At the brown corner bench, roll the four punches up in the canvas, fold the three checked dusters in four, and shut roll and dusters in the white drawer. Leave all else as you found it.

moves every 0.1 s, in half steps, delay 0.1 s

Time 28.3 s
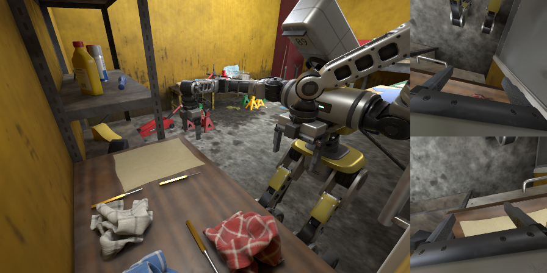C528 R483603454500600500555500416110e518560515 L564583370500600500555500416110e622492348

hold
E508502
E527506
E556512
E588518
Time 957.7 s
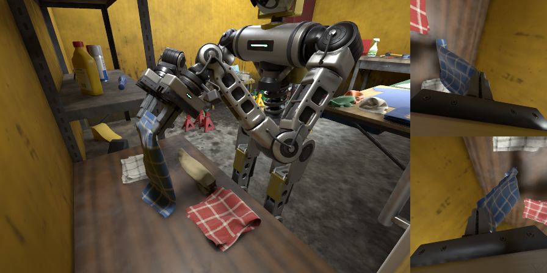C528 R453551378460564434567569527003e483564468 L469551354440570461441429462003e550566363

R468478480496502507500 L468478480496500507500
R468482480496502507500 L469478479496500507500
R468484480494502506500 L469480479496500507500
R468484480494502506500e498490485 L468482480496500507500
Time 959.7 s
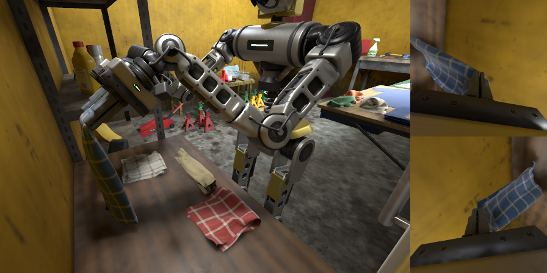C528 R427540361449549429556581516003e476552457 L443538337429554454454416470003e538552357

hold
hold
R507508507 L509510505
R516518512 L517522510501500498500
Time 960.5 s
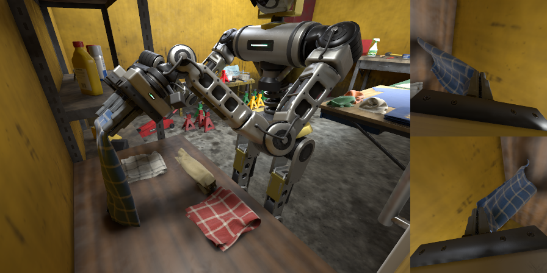C528 R434545366449550430557580517003e479557461 L450544341431556455453417469003e542558359

R548518532504498493500 L548520532504500493500
R550518533506500494500 L550520533505500491500
R551516531507498493500e519522514 L551520531506500490500
R551516531509498489500e516518512 L551518531506500490500
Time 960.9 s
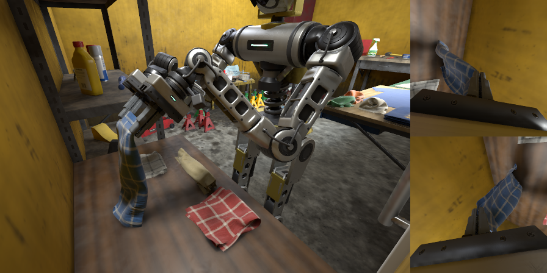C528 R445549373452555431560577520003e482562467 L461549349434562457448421466003e548564361

R551516531507498488500e513514513 L550518533507500488500
R550516533507498488500e512514514 L550520533507500488500
R550518533509496489500e513514513 L550520533507500488500
R548518529509498489500 L548520532507500488500
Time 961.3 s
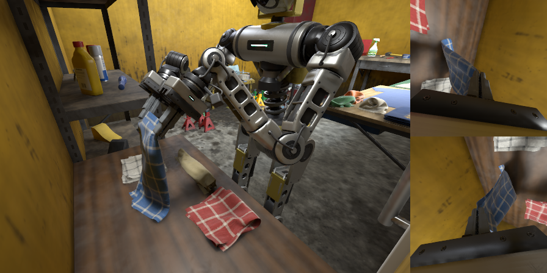C528 R457553381460563434567570526003e487567470 L473553357440570461441428462003e553568364

R539516524507498493500 L538518526506500490500
R529512518504498493500 L526514518504498493500
R515508509 L513508510
L505502503501500498500
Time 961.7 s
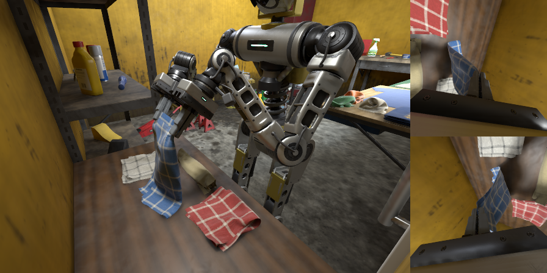C528 R464556385463567436570566529003e489569472 L479556361444574463438433459003e555570366

hold
hold
hold
hold
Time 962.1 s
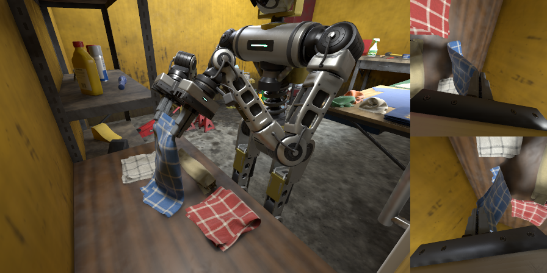C528 R464556385463567436570565529003e489569472 L480556361444574463438433459003e555570366

hold
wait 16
R504508500501496498500 L506508501501498498500
R510518499501492498500 L515518502501494498500
R513528498503488499500 L521528504501490498500
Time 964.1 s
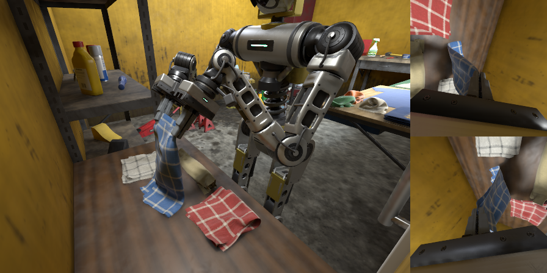C528 R464557385465568435570565530003e489569473 L481558361445575463438434458003e555571366

R515534498504486498500 L526534507502486497500
R515538502503484495500 L527538509503484495500
R515540507504484493500 L527540514504486493500
R513540510506484494500 L525542520506488494500
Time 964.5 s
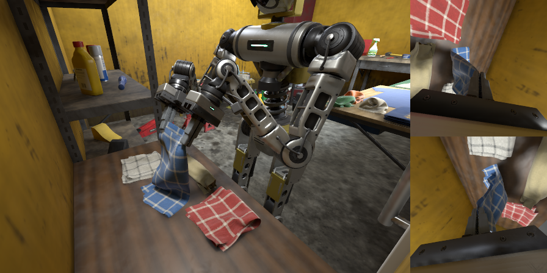C528 R468566385475571434567562541003e490571479 L487566363452577459441437450003e562575369

R511542513507484493500 L521544522507488493500
R507540511507486493500 L516542519508488491500
R501536505509488494500 L509538512508488491500
R493532493510488492500 L498532499510490492500
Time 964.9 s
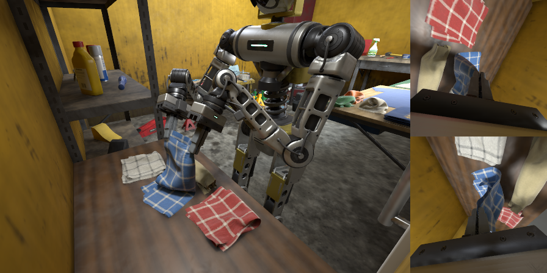C528 R470574387485574435566557550003e491571483 L490574367459582459442442442003e565577373

R484528481511490490500 L488528486511494490500
R476526471511492490500 L480526476511494490500
R471524466512492491500 L477526472511494490500
R472526469510494492500 L478528475512496491500
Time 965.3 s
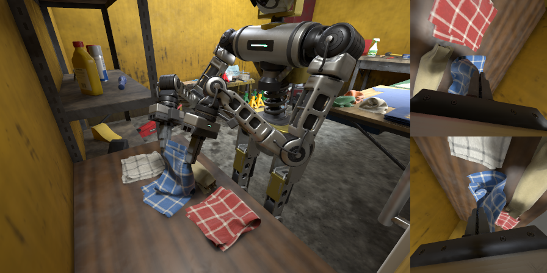C528 R466580383495580441565547559003e487569478 L487581364468587463442451435003e563576374

R474528473510496492500 L479530478510498492500
R478530475510496492500 L480530479509498494500
R480532476510496492500 L482532480510498492500
R480534476509496494500 L484534481510498492500
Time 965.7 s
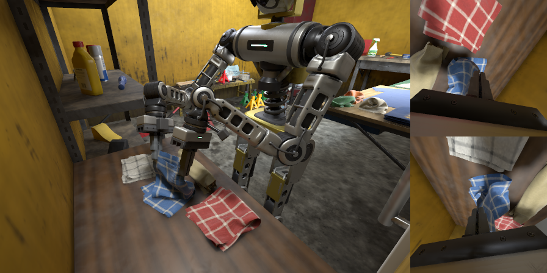C528 R460586377503585447566538565003e484564470 L483588359474592470440460430003e559575374

R481534477509496494500 L484534481510498492500
R482534480509496494500 L484534481509500494500
R482536480509498494500 L484534481509500494500
R482538480509498494500 L484534483510500492500
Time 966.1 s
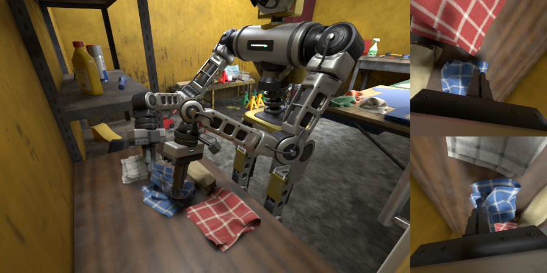C528 R456595371510588454566529570003e482559460 L479596354481595477438470427003e555572372

R483538482509498494500 L486534484509500494500
R485530486508498495500 L488528488508500495500
R492520490507500497500 L494520491505500496500
R496510495504500498500 L496508495
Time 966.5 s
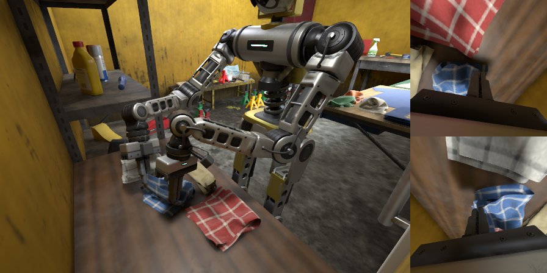C528 R453602368514590459566522572003e481554452 L476602351485597482437477426003e552571371

R498504499
hold
hold
hold
R502510501504500498500 L502510501504500498500
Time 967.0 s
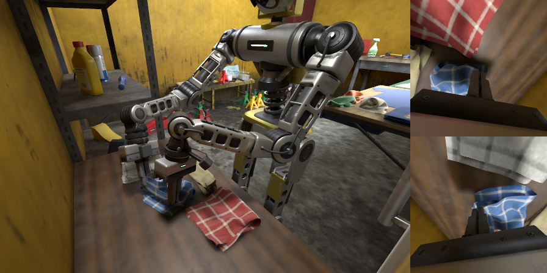C528 R452602368514590460566522572003e481554452 L476603351486597482437477426003e552570371

R502520501505500496500 L503520502508500495500
R500522500506498494500 L502524501509500494500
R500520500506498494500 L502520501506500494500
R502512501 L502512501504500498500
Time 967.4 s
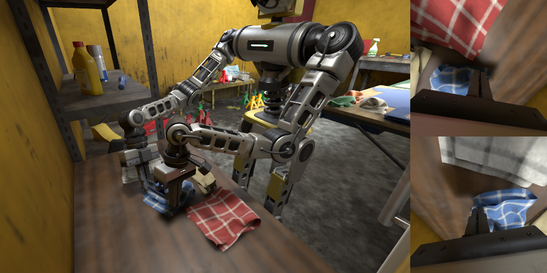C528 R453607368518591463566516574003e482551448 L476607351490599488436484425003e551570371

R502504501503500499500
R499500502
hold
hold
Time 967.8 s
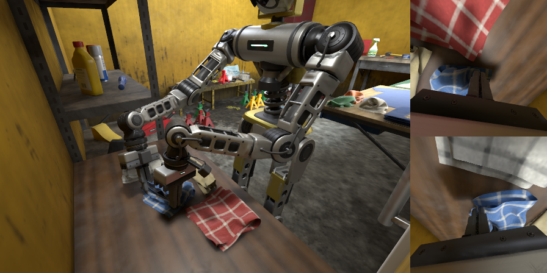C528 R453607368519592464566515574003e482551448 L477608351489599488436484424003e551570371

hold
R500500500500500500510 L498500499499498497510
R498502499500500500514 L498500499499498497514
L497500498
hold
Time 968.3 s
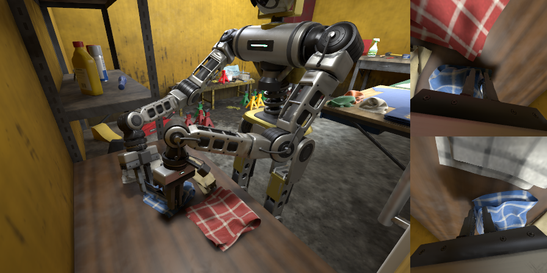C528 R453608368519592464566515574017e482551447 L476608351491599488437485424017e550569371

R500498500
hold
hold
hold
R496500495499500502500 L498500496499500502500
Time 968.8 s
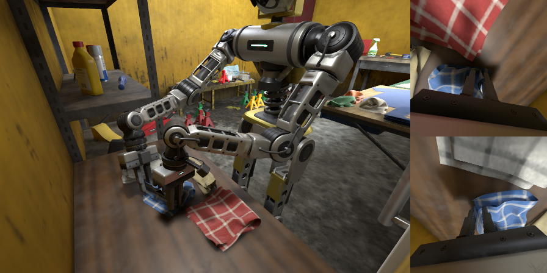C528 R453607368519592464566515574017e482551447 L476608351491599488437485424017e550569370

R492500490496500502500 L494498491496500502500
R488498486495502504500 L488496486494500506500
R484496483494502506500 L484496483493502507500
R484492481491502506500 L484494481493502507500
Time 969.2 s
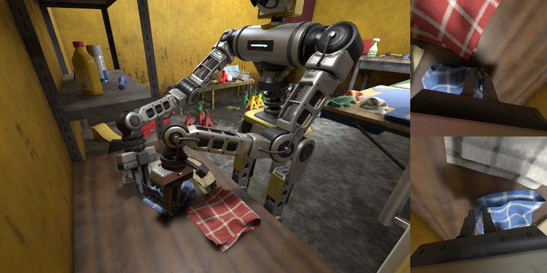C528 R450607365516591461566520573017e482549446 L474607348487598484437480425017e550569370

R482490480490502508500 L482490480490500508500
R482488480490502508500 L482486480490500508500e496498502
R484482481490504508500 L484482483489500510500
R488476488490506508500 L488476488489502510500
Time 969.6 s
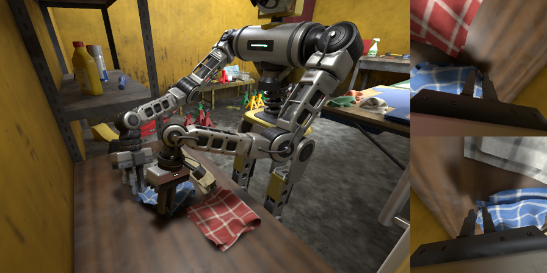C528 R447605361511589455566527570017e482548445 L470605344482596479438472427017e550568369

R495468497490506508500 L495468492490504508500
R500458500490508508500 L498458496491506506500
R502452501491508506500 L498452496491506506500
R502456501492506505500 L498454496494504506500
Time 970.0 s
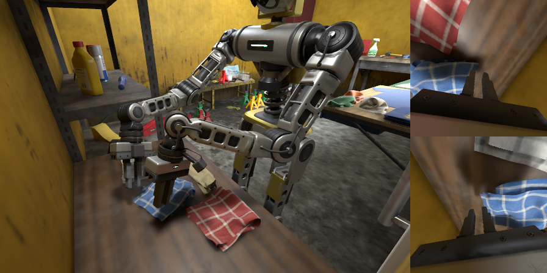C528 R446597360502586449567537564017e481552450 L469597343475593472438463431017e551569368

R502466501495504504500 L499464497495502504500
R502482501 L500480500
R502494501
R500500500
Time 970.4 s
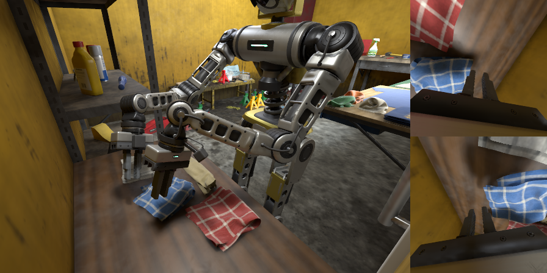C528 R446591360499584446568540561017e481554453 L469590342472591470438459433017e550568367

hold
hold
B493500500
B480500500
L502498501 B466500500
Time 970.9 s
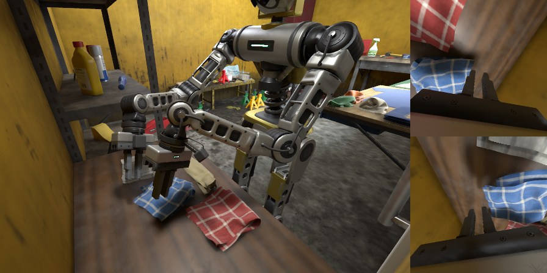C528 R449591362500584446568539562017e484554455 L472591344473591470438460433017e553568369

B454500500
B445500500
B441500500
B440500500
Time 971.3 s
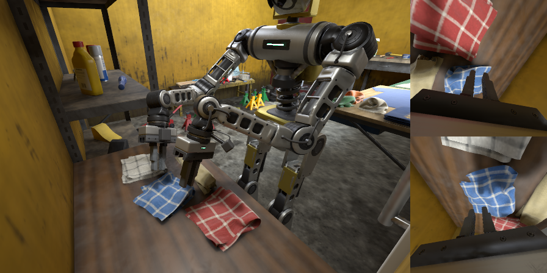C528 R469591374499584446568540562017e503554467 L491590356472591470438459433017e573568381

B442500500
B448500500
B458500500
B470500500
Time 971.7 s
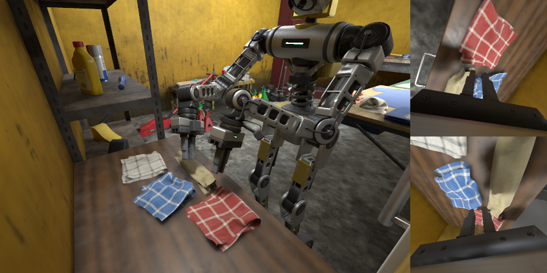C528 R489590386499584446568540561017e523554479 L511590368472591470438459433017e592568393

B483500500
hold
hold
hold
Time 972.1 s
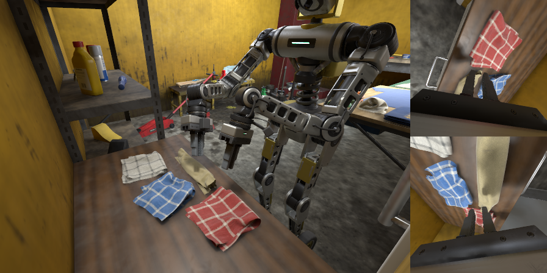C528 R492591388499584446568540561017e526554481 L515590370472591470438459433017e596568395

hold
hold
hold
hold
R513500513502504501503
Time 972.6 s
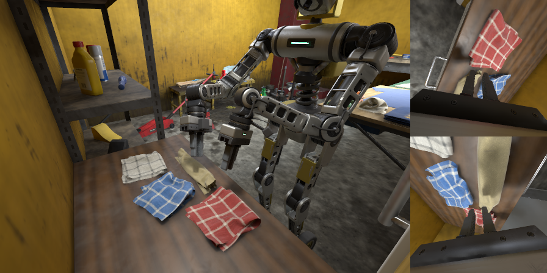C528 R492591388499584446568540562017e526554481 L515590370472591470438459433017e596568395

R527502528504510505506
R541504544506516509500
R550506552508520510504
R553510551508522510500
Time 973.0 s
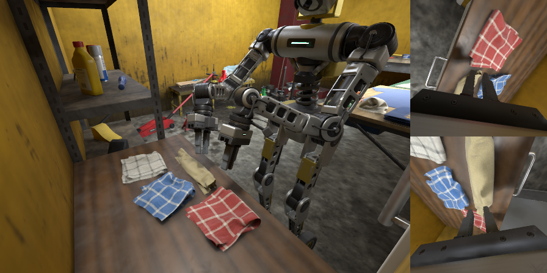C528 R497591394493586449571541558023e528560487 L515590370472591470438459433017e596568395

R551514547508522510503
R543516540509520508500
R537518535509518508500
R533526530509512508500
